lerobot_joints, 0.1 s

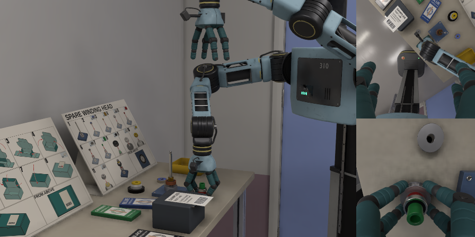R joints 83 33 -111 94 -98 66 -69, 461 -129 15, 0 0 -100, 68 -74 0, 20, tips 19 -18 131, 19 18 131, -19 17 131, -19 -18 131. L joints 129 -17 -103 31 -49 110 -40, 470 -72 458, 0 0 -100, 0 -100 0, 112, tips 19 66 131, 19 -66 131, -19 -66 131, -19 66 131. Torso joints 776. Base. Camera 1129 1090 498, -43 -89 -17, -90 43 -1
{"right_j1.pos": 82.9, "right_j2.pos": 33.0, "right_j3.pos": -110.8, "right_j4.pos": 94.0, "right_j5.pos": -98.5, "right_j6.pos": 65.8, "right_j7.pos": -68.8, "right_grip.pos": 18, "right_thumb_x.pos": 19.0, "right_thumb_y.pos": -18.0, "right_thumb_z.pos": 130.9, "right_index_x.pos": 18.6, "right_index_y.pos": 18.0, "right_index_z.pos": 130.9, "right_middle_x.pos": -18.6, "right_middle_y.pos": 17.3, "right_middle_z.pos": 130.9, "right_ring_x.pos": -18.6, "right_ring_y.pos": -17.8, "right_ring_z.pos": 130.9, "left_j1.pos": 129.3, "left_j2.pos": -16.5, "left_j3.pos": -103.3, "left_j4.pos": 31.3, "left_j5.pos": -49.2, "left_j6.pos": 109.6, "left_j7.pos": -39.5, "left_grip.pos": 100, "left_thumb_x.pos": 18.6, "left_thumb_y.pos": 66.1, "left_thumb_z.pos": 131.0, "left_index_x.pos": 18.6, "left_index_y.pos": -66.1, "left_index_z.pos": 131.0, "left_middle_x.pos": -18.6, "left_middle_y.pos": -66.1, "left_middle_z.pos": 131.0, "left_ring_x.pos": -18.6, "left_ring_y.pos": 66.1, "left_ring_z.pos": 131.0, "t1.pos": 776.2, "forward.pos": 0.0, "left.pos": 0.0, "turn_left.pos": 0.0}

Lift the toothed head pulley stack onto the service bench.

{"right_j1.pos": 82.8, "right_j2.pos": 33.1, "right_j3.pos": -110.8, "right_j4.pos": 93.8, "right_j5.pos": -98.4, "right_j6.pos": 65.7, "right_j7.pos": -69.0, "right_grip.pos": 21, "right_thumb_x.pos": 18.9, "right_thumb_y.pos": -19.7, "right_thumb_z.pos": 130.6, "right_index_x.pos": 18.6, "right_index_y.pos": 19.7, "right_index_z.pos": 130.7, "right_middle_x.pos": -18.6, "right_middle_y.pos": 19.0, "right_middle_z.pos": 130.7, "right_ring_x.pos": -18.6, "right_ring_y.pos": -19.2, "right_ring_z.pos": 130.7, "left_j1.pos": 129.2, "left_j2.pos": -16.7, "left_j3.pos": -103.4, "left_j4.pos": 30.9, "left_j5.pos": -49.2, "left_j6.pos": 109.7, "left_j7.pos": -39.7, "left_grip.pos": 100, "left_thumb_x.pos": 18.6, "left_thumb_y.pos": 66.1, "left_thumb_z.pos": 131.0, "left_index_x.pos": 18.6, "left_index_y.pos": -66.1, "left_index_z.pos": 131.0, "left_middle_x.pos": -18.6, "left_middle_y.pos": -66.1, "left_middle_z.pos": 131.0, "left_ring_x.pos": -18.6, "left_ring_y.pos": 66.1, "left_ring_z.pos": 131.0, "t1.pos": 776.0, "forward.pos": 0.1, "left.pos": 0.1, "turn_left.pos": 0.0}
